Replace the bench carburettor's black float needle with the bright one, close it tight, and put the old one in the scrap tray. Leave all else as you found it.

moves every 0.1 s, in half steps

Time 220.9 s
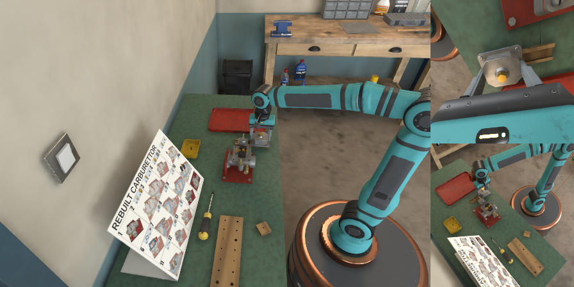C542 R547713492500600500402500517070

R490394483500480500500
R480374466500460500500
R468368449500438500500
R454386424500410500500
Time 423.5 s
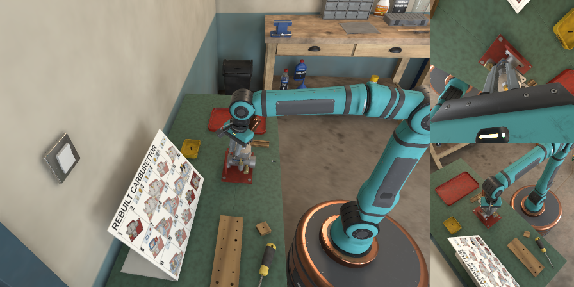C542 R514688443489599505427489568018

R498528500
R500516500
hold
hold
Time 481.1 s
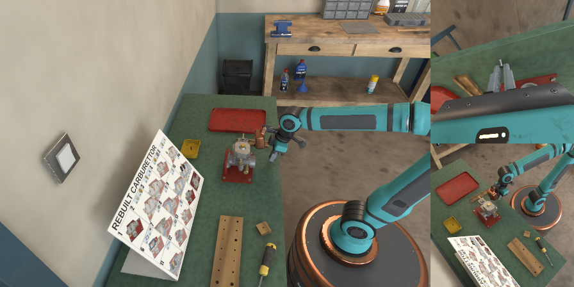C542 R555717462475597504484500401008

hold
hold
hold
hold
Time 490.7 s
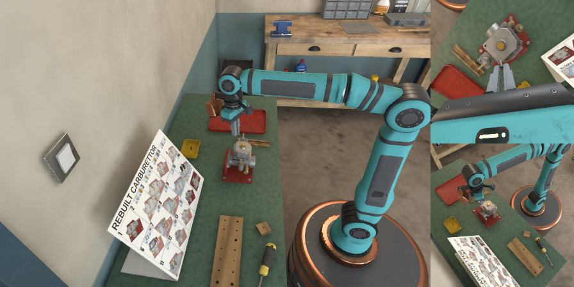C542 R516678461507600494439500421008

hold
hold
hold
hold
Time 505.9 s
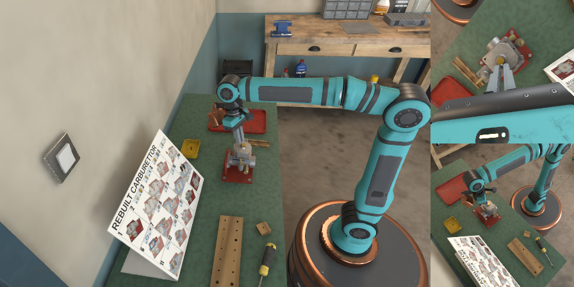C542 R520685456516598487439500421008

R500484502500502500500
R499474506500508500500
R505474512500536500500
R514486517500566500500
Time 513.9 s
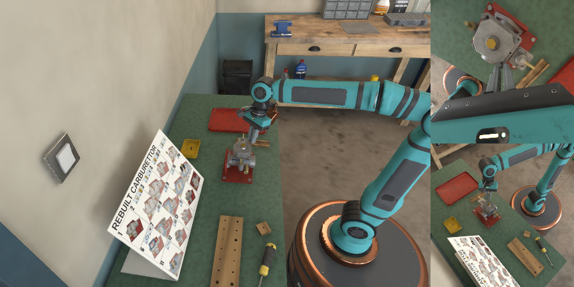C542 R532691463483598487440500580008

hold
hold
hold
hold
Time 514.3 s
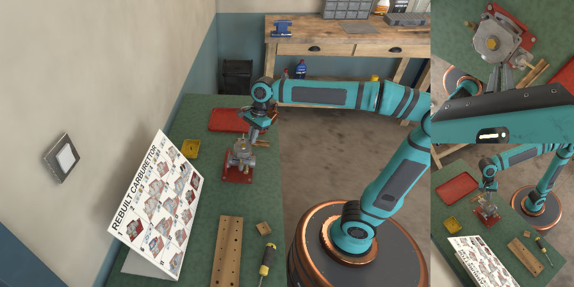C542 R532691463483598487440500580008

hold
hold
hold
hold
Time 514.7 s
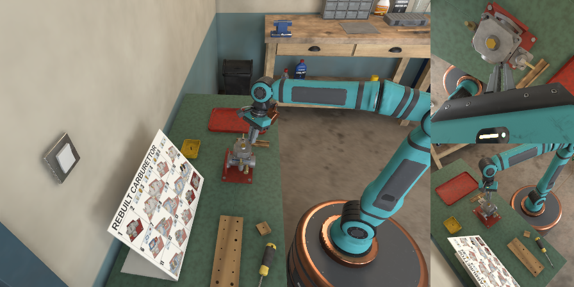C542 R532691463483598487440500580008

hold
hold
hold
hold
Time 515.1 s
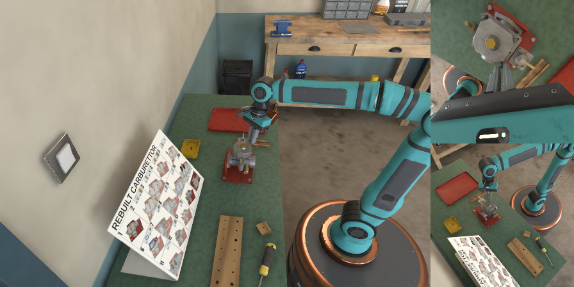C542 R532691463483598487440500580008

hold
hold
hold
hold
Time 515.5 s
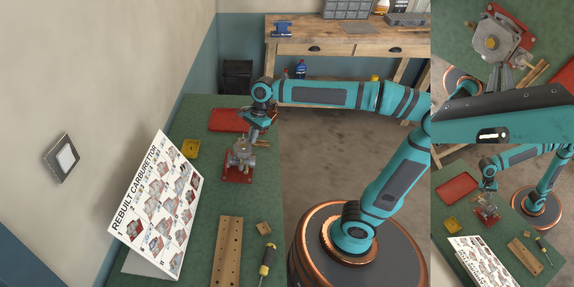C542 R532691463483598487440500580008

hold
hold
hold
hold
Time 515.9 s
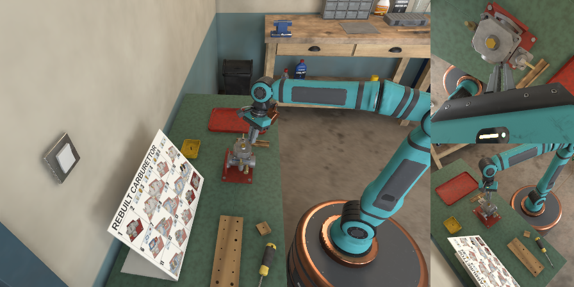C542 R532691463483598487440500580008

hold
hold
hold
hold
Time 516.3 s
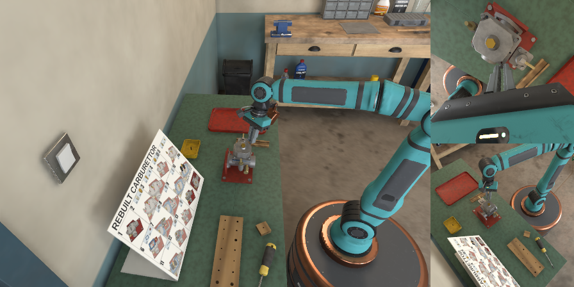C542 R532691463483598487440500580008

hold
hold
hold
hold
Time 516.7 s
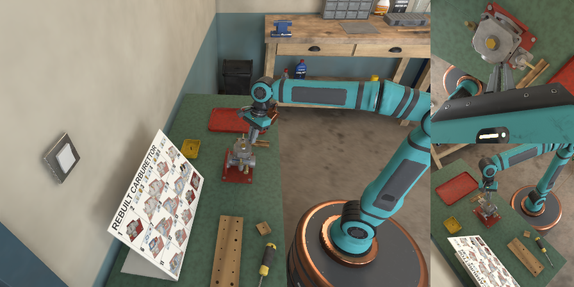C542 R532691463483598487440500580008

hold
hold
hold
hold
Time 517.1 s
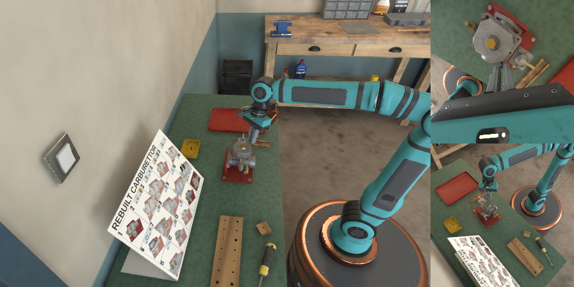C542 R532691463483598487440500580008

hold
hold
hold
hold
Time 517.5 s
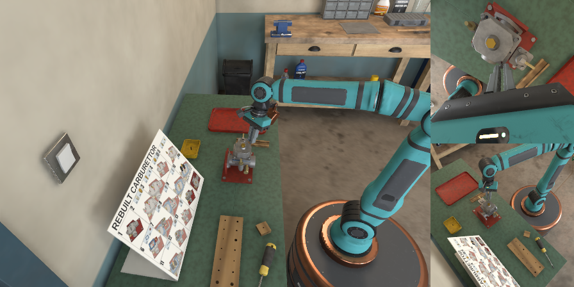C542 R532691463483598487440500580008

hold
hold
hold
hold
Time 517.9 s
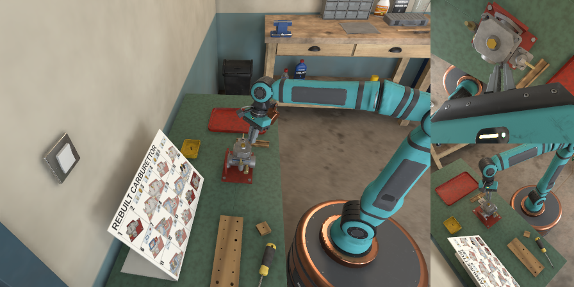C542 R532691463483598487440500580008

hold
hold
hold
hold
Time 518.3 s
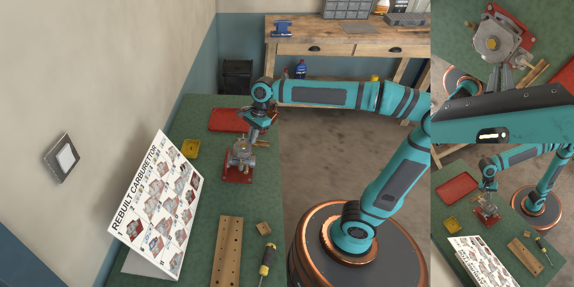C542 R532691463483598487440500580008

hold
hold
hold
hold
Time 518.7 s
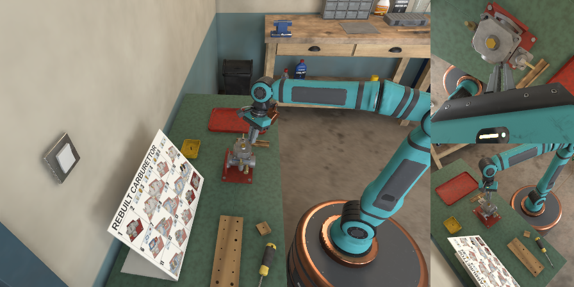C542 R532691463483598487440500580008

hold
hold
hold
hold
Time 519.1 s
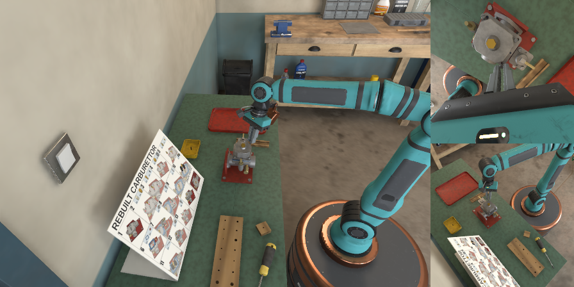C542 R532691463483598487440500580008

hold
hold
hold
hold
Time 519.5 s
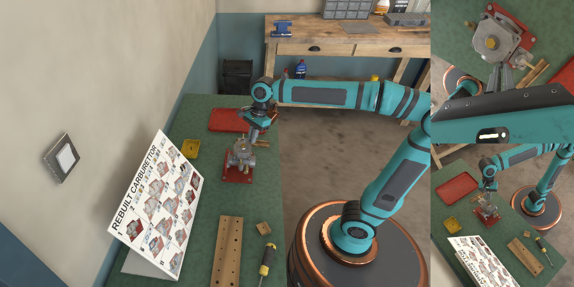C542 R532691463483598487440500580008

hold
hold
hold
hold
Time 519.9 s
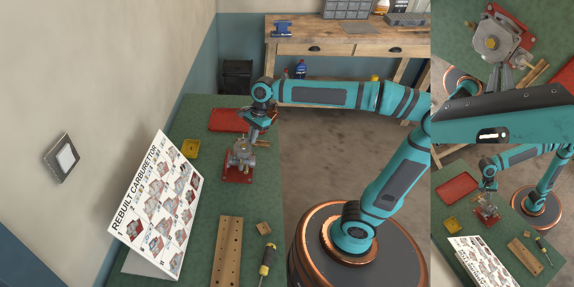C542 R532691463483598487440500580008

hold
hold
hold
R500506498
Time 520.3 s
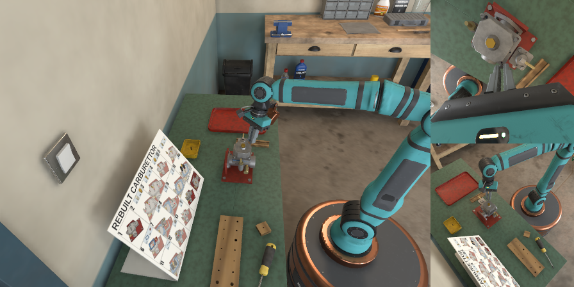C542 R532691463483598487440500580008

R500514498
R500516498
R502512498
R502506498
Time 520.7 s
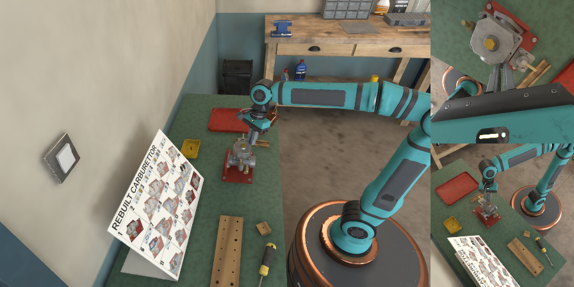C542 R532693463483598487440500580008

hold
hold
R502498500
hold
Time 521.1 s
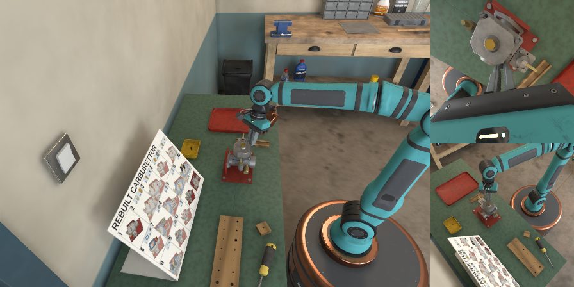C542 R532694463483598487440500580008

hold
hold
hold
hold
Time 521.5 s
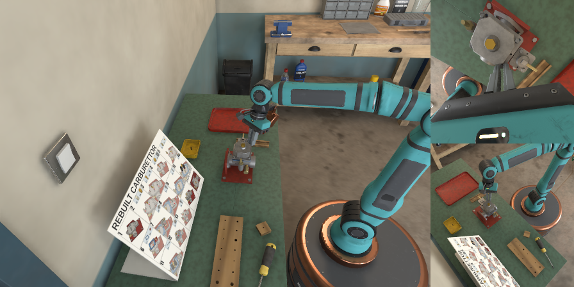C542 R532694463483598487440500580008

hold
hold
hold
hold
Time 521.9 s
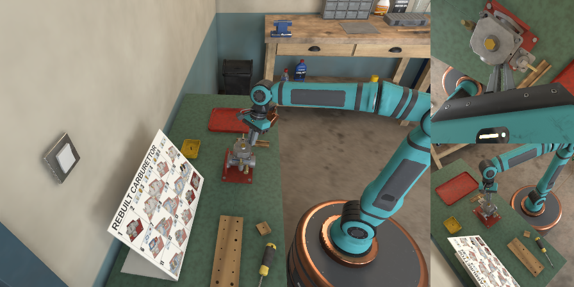C542 R532694463483598487440500580008

hold
hold
hold
hold
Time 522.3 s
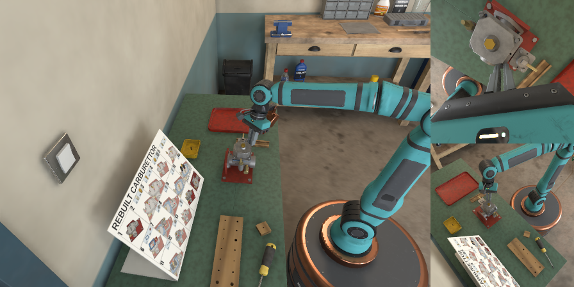C542 R532694463483598487440500580008

hold
hold
hold
hold
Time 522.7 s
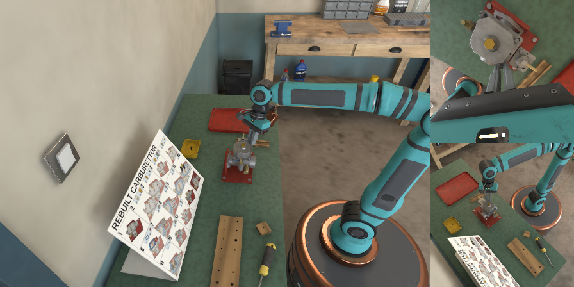C542 R532694463483598487440500580008

hold
hold
hold
hold
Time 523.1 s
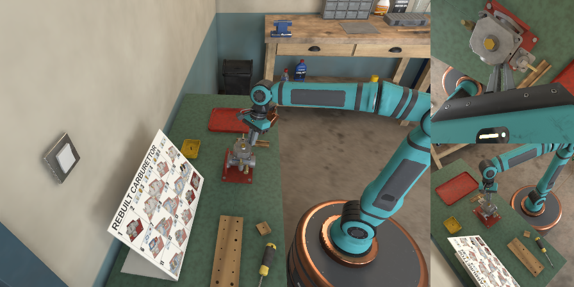C542 R532694463483598487440500580008

hold
hold
hold
hold
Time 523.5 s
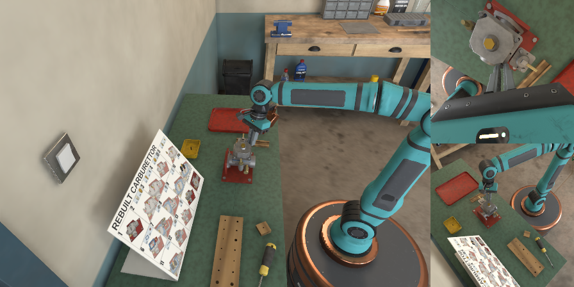C542 R532694463483598487440500580008

hold
hold
hold
hold
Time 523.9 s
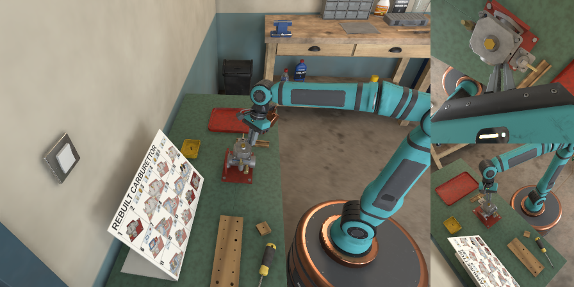C542 R532694463483598487440500580008

hold
hold
hold
hold
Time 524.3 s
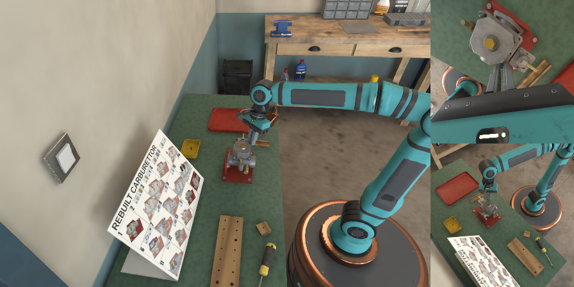C542 R532694463483598487440500580008

hold
hold
hold
hold
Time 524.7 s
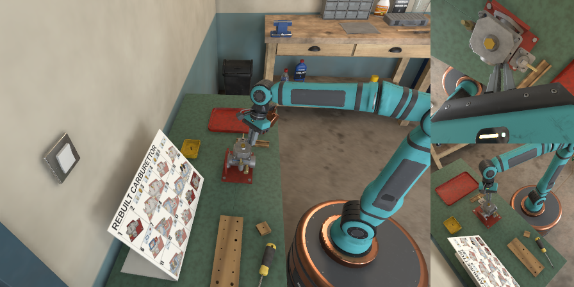C542 R532694463483598487440500580008

hold
hold
hold
hold
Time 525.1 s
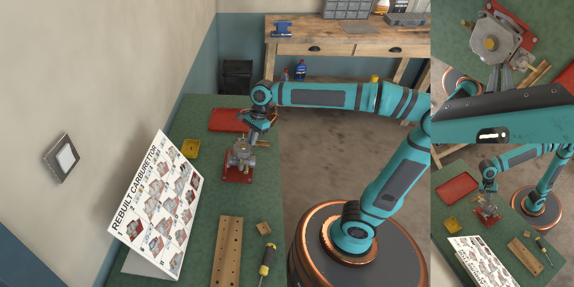C542 R532694463483598487440500580008

hold
hold
hold
hold
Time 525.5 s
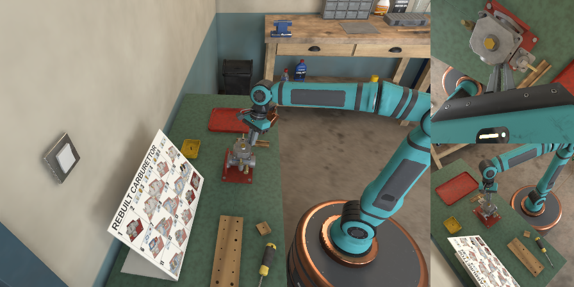C542 R532694463483598487440500580008

hold
hold
hold
hold
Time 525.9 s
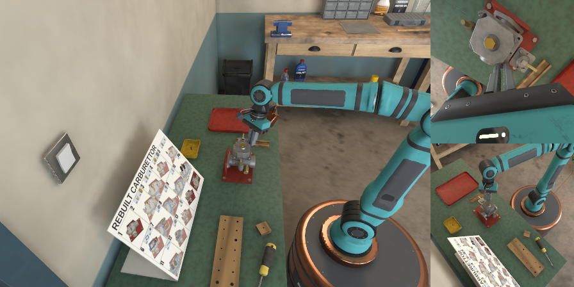C542 R532694463483598487440500580008

hold
hold
hold
hold
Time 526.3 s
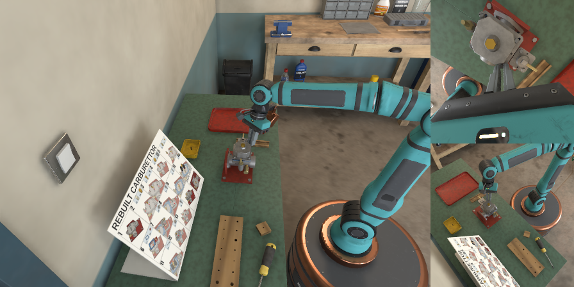C542 R532694463483598487440500580008

hold
hold
hold
hold
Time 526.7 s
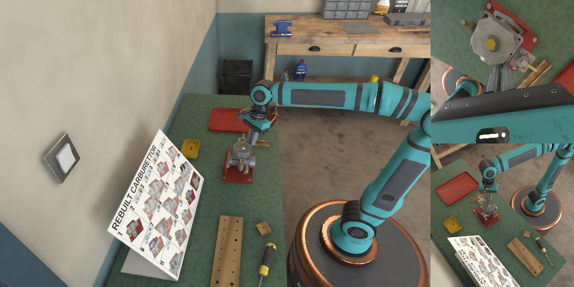C542 R532694463483598487440500580008

hold
hold
hold
hold
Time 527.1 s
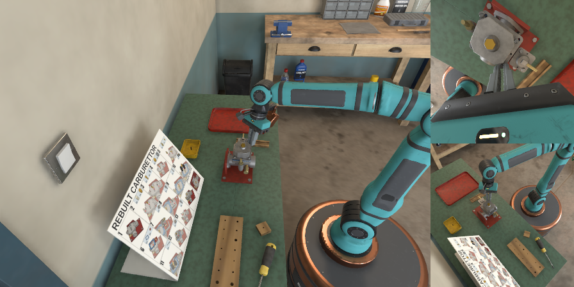C542 R532694463483598487440500580008

hold
hold
hold
hold
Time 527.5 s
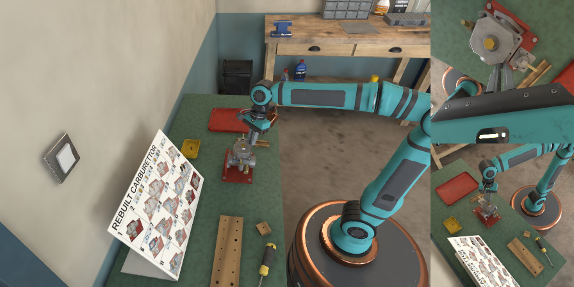C542 R532694463483598487440500580008

hold
hold
hold
hold
